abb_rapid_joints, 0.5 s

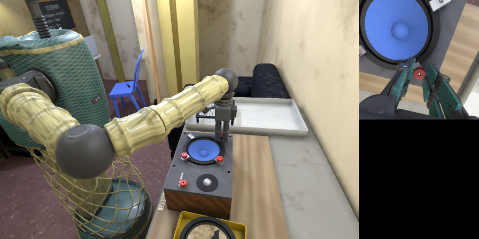R joints 92 28 88 93 -88 -89 -119, 780 -11 1033, -1 -1 -100, -7 100 -1, 27. Torso joints 708. Base. Camera 854 -664 1551, -30 78 -56, 95 31 -8
MoveAbsJ [92.4,27.5,87.7,92.9,-87.7,-89.2,-118.9], vmax, fine, tool0;
g_MoveTo 26.5;
Set_torso [707.7];
Set_base [0.0,0.0,0.0];

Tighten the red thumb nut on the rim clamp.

g_MoveTo 0.0;
